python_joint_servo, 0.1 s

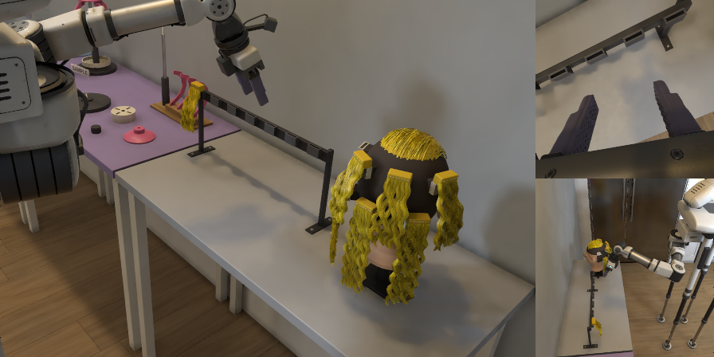R joints -79 94 76 104 90 79 -18, 765 207 322, 42 -6 -91, -15 -99 0, 59. Torso joints 687. Base. Camera 92 -644 739, 56 66 -50, 78 -62 6
arm.servo_j([-1.375, 1.636, 1.319, 1.815, 1.578, 1.384, -0.313])
arm.gripper.move(0.059)
torso.move(0.687)
base.move(0.000, 0.000, 0.000)

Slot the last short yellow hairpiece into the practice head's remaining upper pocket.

arm.servo_j([-1.402, 1.618, 1.331, 1.706, 1.578, 1.376, -0.205])
